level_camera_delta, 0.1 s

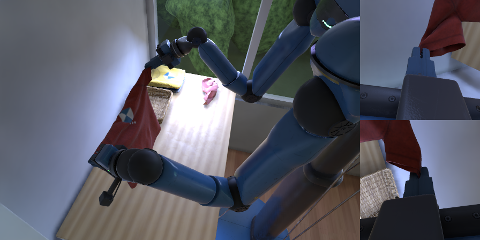R -108 587 799, -82 57 -3, -57 -81 14, 4. L -219 588 361, -71 57 41, 57 81 -14, 2. Base. Camera 1036, 2 75 66, 100 -3 0

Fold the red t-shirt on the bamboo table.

R471507511501501500497 L470506509499499501499 B500500500
